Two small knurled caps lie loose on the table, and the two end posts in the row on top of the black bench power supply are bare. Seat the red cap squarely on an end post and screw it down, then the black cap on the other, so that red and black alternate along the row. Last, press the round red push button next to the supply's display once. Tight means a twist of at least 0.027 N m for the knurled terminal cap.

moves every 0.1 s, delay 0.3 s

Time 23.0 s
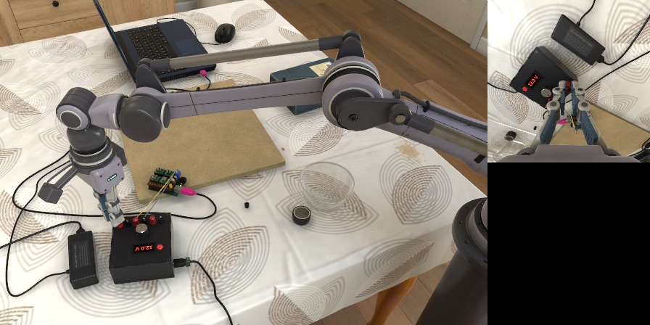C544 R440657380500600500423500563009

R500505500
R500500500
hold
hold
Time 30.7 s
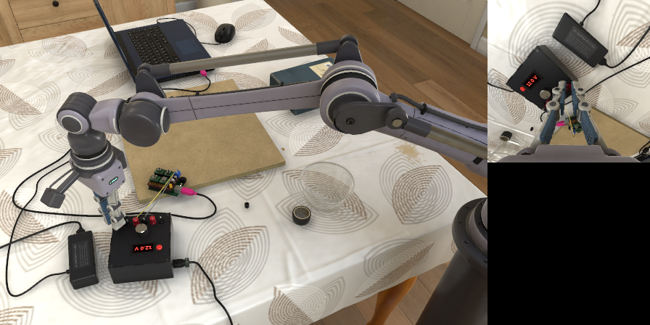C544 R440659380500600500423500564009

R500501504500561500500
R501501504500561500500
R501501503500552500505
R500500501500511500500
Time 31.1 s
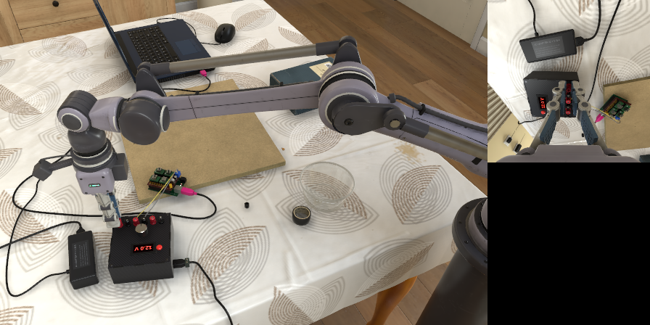C544 R439659381500600500487500599009

R499500498500466500500
R499500496500444500500
R499500495500439500500
R500500496500440500500
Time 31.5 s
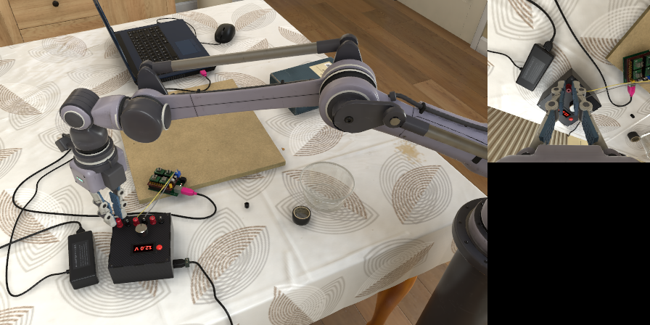C544 R440659382500600500555501584015

R501500497500439500500
R502500497500439501500
R502500497500448501494
R501500500500489500500
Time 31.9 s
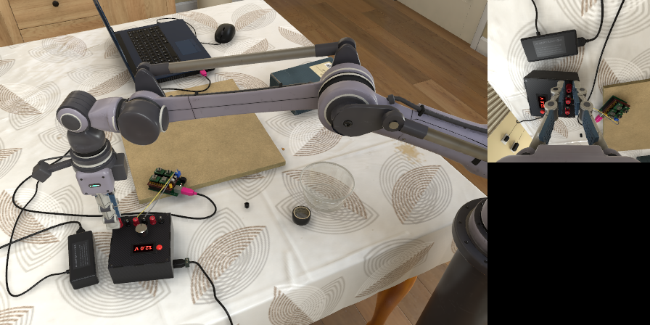C544 R439659381500600499473501596014

R499500502500534500500
R498500503500557500500
R499500503500560499497
R500500504500560499500
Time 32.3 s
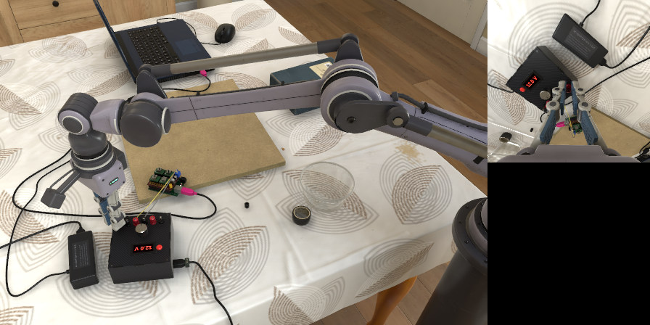C544 R440659380500600500420500560010

R500500504500561500500
R501500504500561500500
R501500503500552500506
R500500500500511500500
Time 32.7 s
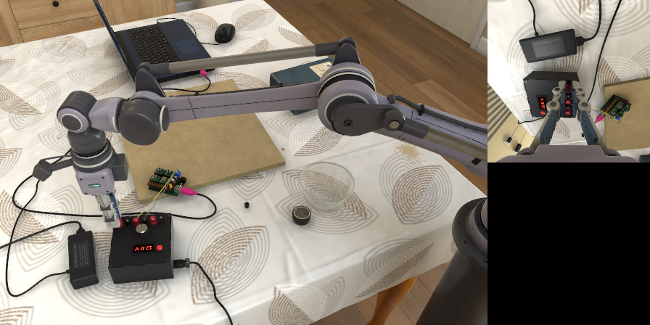C544 R439659381500600500498500600009

R499500498500466500500
R499500496500444500500
R499500496500440500500
R500500496500439500500
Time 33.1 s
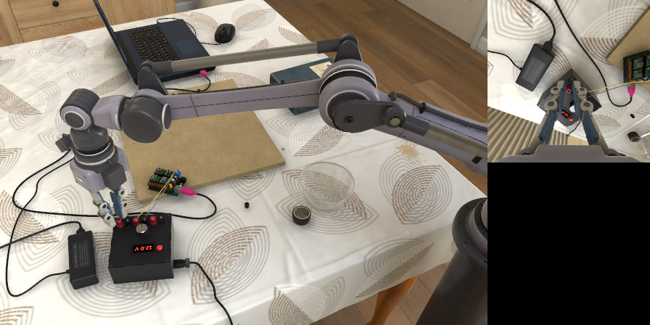C544 R440659382500600500559501581014

R501500497500439500500
R502500497500439500500
R502500497500448501493
R501500499500488500500
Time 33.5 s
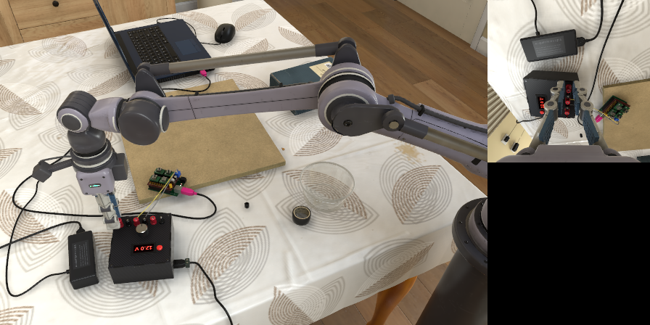C544 R439659381500600499484501599015

R499500502500532500500
R498500503500554500500
R498500504500559500500
R499500504500559500500
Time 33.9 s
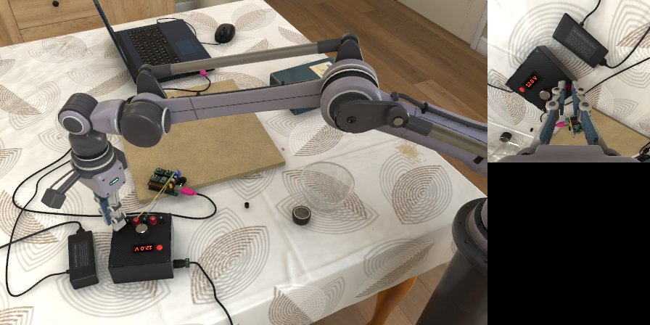C544 R440659380500600500423500564009

R500500504500558500500
R501500503500558500500
R501500503500554499500
R501500501500535499500
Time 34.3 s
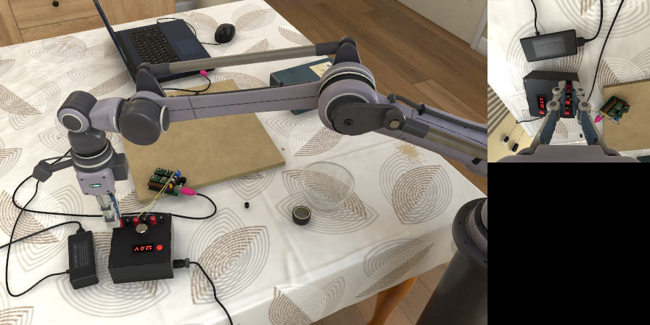C544 R439659381500600500495500600009

R500500500500513500500
hold
hold
R499500498500476500505
